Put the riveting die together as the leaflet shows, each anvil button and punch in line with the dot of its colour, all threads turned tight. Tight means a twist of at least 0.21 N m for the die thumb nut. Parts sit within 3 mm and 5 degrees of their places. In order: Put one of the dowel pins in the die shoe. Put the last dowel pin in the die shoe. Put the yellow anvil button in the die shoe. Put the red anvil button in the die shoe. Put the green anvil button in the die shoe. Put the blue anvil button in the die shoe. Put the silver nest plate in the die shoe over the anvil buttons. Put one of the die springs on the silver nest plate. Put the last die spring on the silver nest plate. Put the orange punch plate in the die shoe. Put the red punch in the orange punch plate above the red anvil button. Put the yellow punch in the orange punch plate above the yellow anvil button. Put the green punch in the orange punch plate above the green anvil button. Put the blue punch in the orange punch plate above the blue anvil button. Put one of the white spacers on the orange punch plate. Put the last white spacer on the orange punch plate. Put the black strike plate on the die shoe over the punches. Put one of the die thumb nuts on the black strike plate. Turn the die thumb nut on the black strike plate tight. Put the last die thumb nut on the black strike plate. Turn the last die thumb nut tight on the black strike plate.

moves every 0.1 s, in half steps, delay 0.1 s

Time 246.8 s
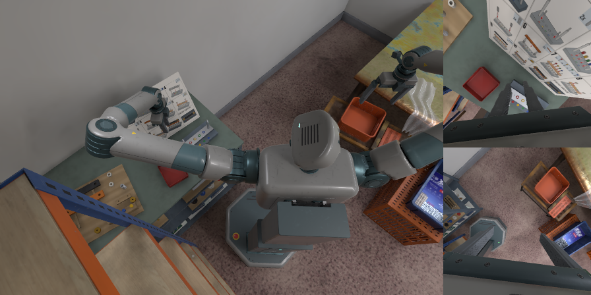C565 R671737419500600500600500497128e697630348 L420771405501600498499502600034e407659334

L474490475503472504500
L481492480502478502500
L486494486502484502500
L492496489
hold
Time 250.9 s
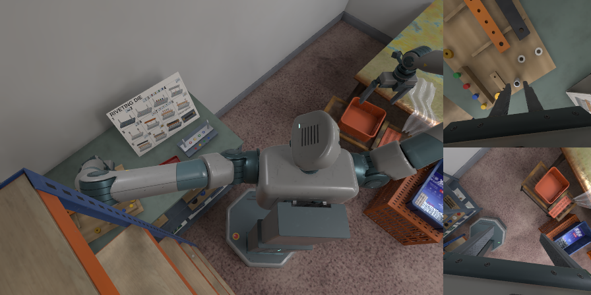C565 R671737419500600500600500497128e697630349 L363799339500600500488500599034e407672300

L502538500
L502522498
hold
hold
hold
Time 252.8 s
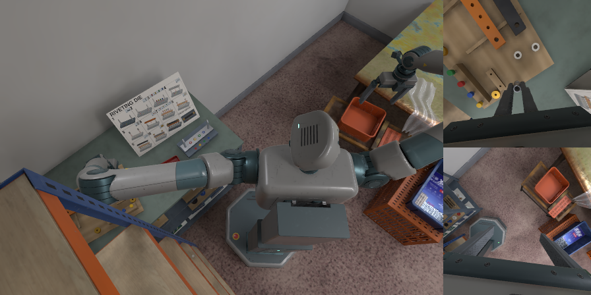C565 R671737419500600500600500497128e697630349 L367796343500600500490500600020e408668300

L607446571500516500500
L610452573502516498500
L612456575502516498500
L612456575502516498500
L614458577500516498500
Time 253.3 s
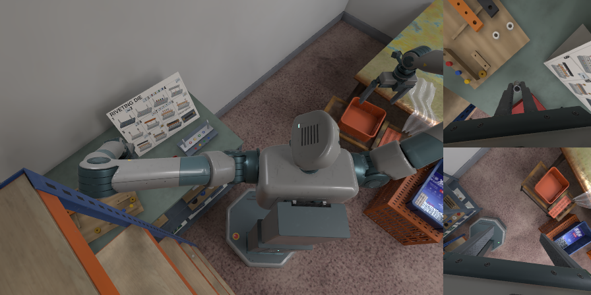C565 R671737419500600500600500497128e697630349 L388785357500600500501500600020e412656304

L614458577500516498500
L614458577500518500500
L612458575502518500500
L612458575502518500500
L612460575502516498500
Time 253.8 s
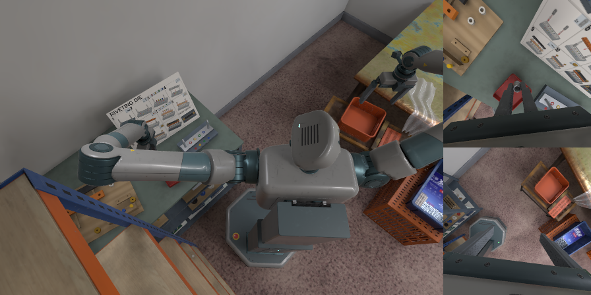C565 R671737419500600500600500497128e697630349 L413776375499600500514500599020e413650314

L614464575502516498500
L611472573502516498500
L605484572502516498500
L589500560500514498500
L565514543
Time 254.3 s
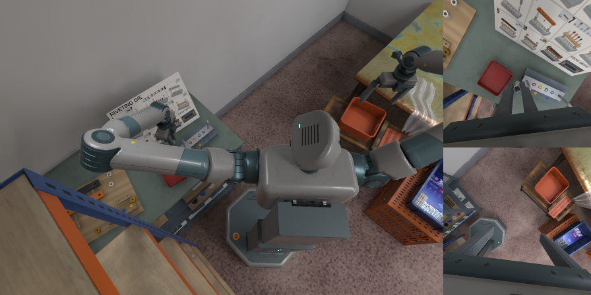C565 R671737419500600500600500497128e697630348 L433770389499600500524500597020e410653323

L540518525502506500500
L520514511
hold
hold
hold
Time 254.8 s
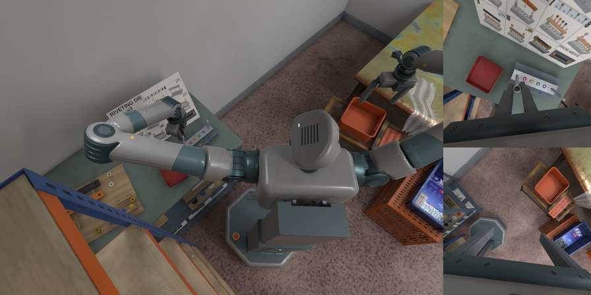C565 R671737419500600500600500497128e697630348 L441773395500600500529500596020e407660331

hold
L500498498
hold
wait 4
L499498496
hold
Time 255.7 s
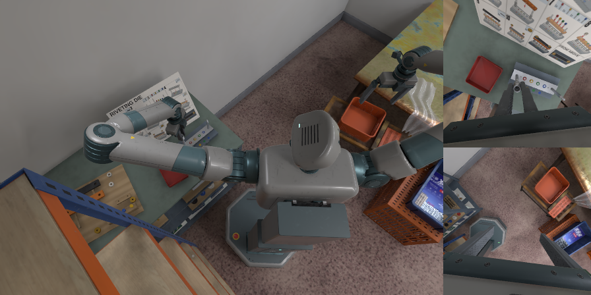C565 R671737419500600500600500497128e697630348 L441773395500600501529499596020e407660331

hold
hold
hold
L500510500498500498500
L500522500
L500532500
